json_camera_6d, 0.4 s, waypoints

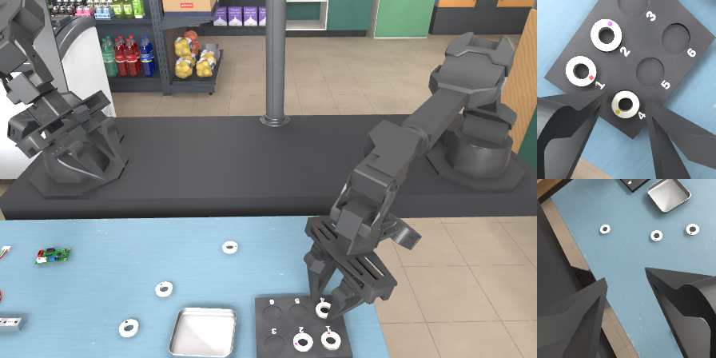R -245 -15 617, 54 77 34, -32 57 -76, 38. L 82 180 575, -22 87 44, -44 -49 75, 37. Camera 488, 0 -84 -55
{"right": {"position": [-0.245, -0.015, 0.617], "rotation": [0.775, -0.301, -0.555, -0.324, 0.566, -0.759], "gripper": 0.038}, "left": {"position": [0.082, 0.180, 0.575], "rotation": [-0.867, 0.026, -0.498, -0.445, -0.491, 0.749], "gripper": 0.037}}

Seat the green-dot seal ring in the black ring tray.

{"right": {"position": [-0.237, -0.011, 0.618], "rotation": [0.775, -0.300, -0.556, -0.326, 0.564, -0.759], "gripper": 0.038}, "left": {"position": [0.082, 0.178, 0.574], "rotation": [-0.867, 0.023, -0.497, -0.442, -0.495, 0.748], "gripper": 0.038}}
